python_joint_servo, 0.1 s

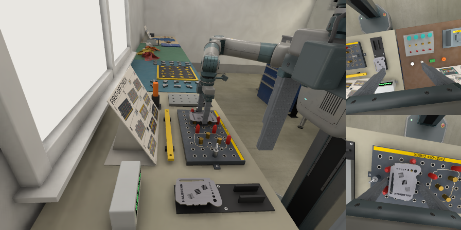R joints 92 46 -97 121 -92 84 -106, 515 -212 41, 0 0 -100, -1 100 0, 111. L joints 123 58 -101 92 108 -107 35, 570 430 313, 0 0 -100, 0 100 0, 128. Torso joints 687. Base. Camera 746 581 485, -9 -87 -49, -100 7 6
right.servo_j([1.598, 0.805, -1.698, 2.107, -1.611, 1.469, -1.845])
right.gripper.move(0.111)
left.servo_j([2.151, 1.014, -1.760, 1.602, 1.887, -1.865, 0.608])
left.gripper.move(0.128)
torso.move(0.687)
base.move(0.000, 0.000, 0.000)

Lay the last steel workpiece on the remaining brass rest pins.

right.servo_j([1.671, 0.778, -1.667, 2.096, -1.523, 1.514, -1.834])
right.gripper.move(0.119)
left.servo_j([2.153, 1.013, -1.759, 1.600, 1.888, -1.868, 0.606])
torso.move(0.686)
